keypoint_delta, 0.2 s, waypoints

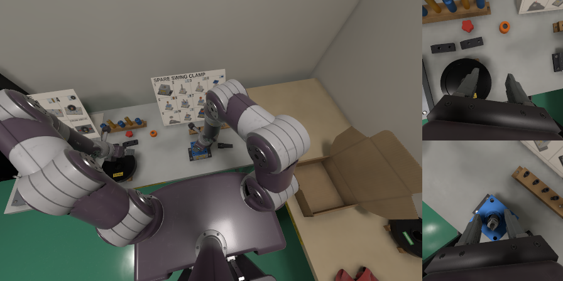R -72 783 373, -33 93 18, 48 -1 88, 50. L -422 720 312, 6 92 38, 99 0 -15, 60. Base. Camera 885, 0 89 46, 100 0 0

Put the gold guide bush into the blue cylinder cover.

R502486500499501500499501500 B500500500
